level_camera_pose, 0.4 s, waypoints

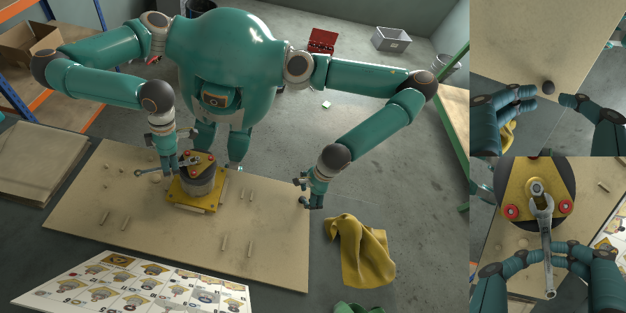R -116 590 370, 3 99 -11, 32 -12 -94, 7, tips 0 -13 129, 12 11 131, -12 11 131. L 325 712 365, 1 100 1, -14 -1 99, 28, tips 0 23 129, 12 -23 131, -12 -22 130. Base. Camera 766, 10 81 58, 99 -12 0
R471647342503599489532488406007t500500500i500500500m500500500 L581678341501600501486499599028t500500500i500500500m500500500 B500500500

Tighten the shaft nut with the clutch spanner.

R472647343501599488532488406000t500510494i500490494m500491494 L581678341501600501486499599029
